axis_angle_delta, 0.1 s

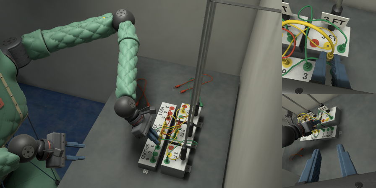R 629 -206 307, 60 58 -55, 31 -81 -50, 31. L 841 63 142, 69 -1 -73, -2 -100 0, 11. Base. Camera 1032 -835 1249, -21 71 -68, 95 30 1

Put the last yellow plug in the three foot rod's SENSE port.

right position: 0.0 0.0 0.0
left position: 0.4 0.0 0.0; rotation: -0.18 0.98 0.06 0.1; gripper: 0.1
base: 0.0 0.0 0.0
